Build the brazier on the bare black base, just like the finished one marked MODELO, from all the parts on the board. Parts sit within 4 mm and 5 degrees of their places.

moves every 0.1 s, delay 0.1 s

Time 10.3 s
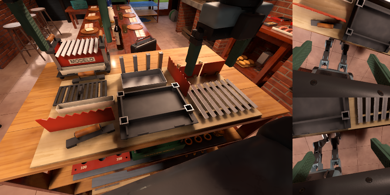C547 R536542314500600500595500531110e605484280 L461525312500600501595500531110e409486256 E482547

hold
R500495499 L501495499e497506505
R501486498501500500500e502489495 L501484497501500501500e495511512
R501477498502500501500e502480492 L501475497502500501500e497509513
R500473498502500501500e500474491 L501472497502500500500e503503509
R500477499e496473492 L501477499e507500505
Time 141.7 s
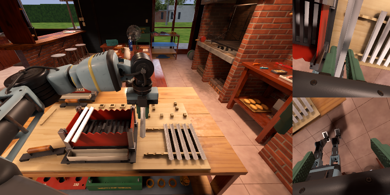C534 R582549287500600500596500471110e614490218 L487585342500600501600500501019e410541322 E517534

L447498501e454499482
L447500501
L448500501
L449501501
L448501501
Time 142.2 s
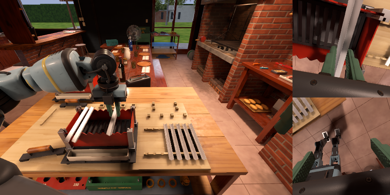C534 R582549287500600500596500471110e614490218 L458584343500600501600500501019e386542310 E517534

L450502501
L461508501
L475515501
L488518500
L496516500
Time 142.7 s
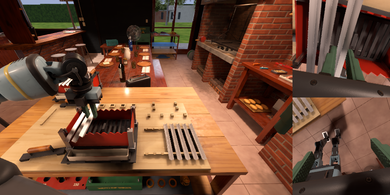C534 R582549287500600500596500471110e614490218 L438588343500600500600500501019e375545300 E517534

L500510500
hold
hold
hold
L500500500500500500510
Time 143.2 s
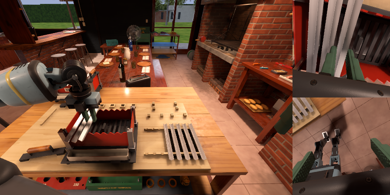C534 R582549287500600500596500471110e614490218 L436592343499600500600501501019e374546299 E517534

L500500500500500500505
L500501500
hold
L502496501
L504487501
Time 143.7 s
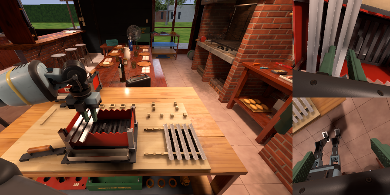C534 R582549287500600500596500471110e614490218 L437592343499600500600501501024e374546299 E517534

L515485502e510491510
L532492503
L544498505
L550501506
L551502506
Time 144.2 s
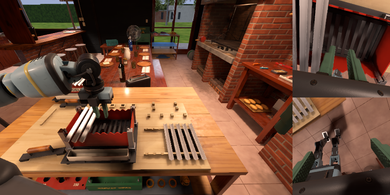C534 R582549287500600500596500471110e614490218 L454588345499600500600501501024e387543310 E517534

L551502506
L550502506
L550502506e544496519
L551502506e545495516
L551502506
